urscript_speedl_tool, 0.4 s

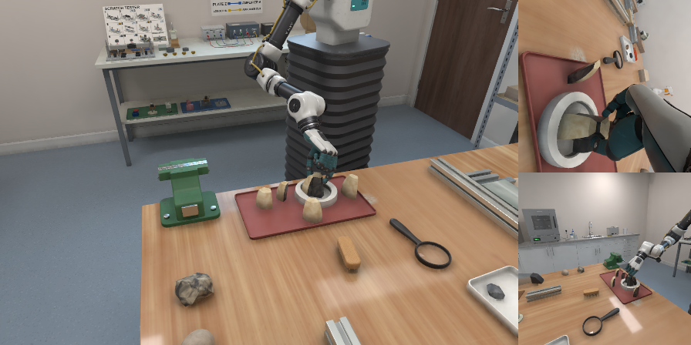R 167 585 895, -25 88 -39, 81 -3 -59, 22, tips 15 21 124, 15 73 126, 6 43 73, -10 41 62, -22 40 57. Base. Camera 660, -1 54 84, 100 2 0

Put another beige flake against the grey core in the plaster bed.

speedl(in_tool([-0.007, -0.007, -0.051, 0.04, 0.04, 0.15]), a=5)
rq_move(198)
set_thumb([0.000, 0.000, 0.000])
set_index([0.000, 0.000, 0.000])
set_middle([0.000, 0.001, 0.003])
set_ring([0.000, 0.001, 0.006])
set_little([0.003, 0.000, 0.003])
set_base([0.000, 0.000, 0.000])
